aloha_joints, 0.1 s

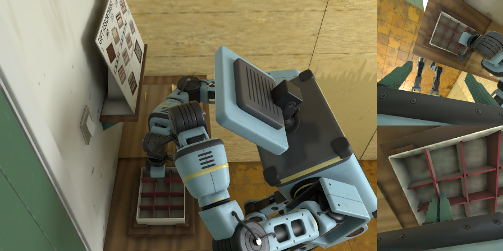R joints 120 17 -86 88 88 -94 -106, 537 -46 66, -1 0 -100, 7 100 0, 2. L joints 150 29 -72 92 -61 109 -99, 451 112 371, 3 -16 -99, 11 -98 16, 110. Torso joints 317. Camera 473 722 1150, -4 -69 -72, -100 7 -1
[2.622, 0.511, -1.253, 1.601, -1.067, 1.907, -1.736, 1.00, 2.102, 0.304, -1.495, 1.528, 1.532, -1.635, -1.851, 0.02, 0.317]

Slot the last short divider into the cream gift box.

[2.622, 0.511, -1.253, 1.600, -1.067, 1.907, -1.736, 1.00, 2.094, 0.305, -1.499, 1.529, 1.524, -1.627, -1.851, 0.00, 0.317]
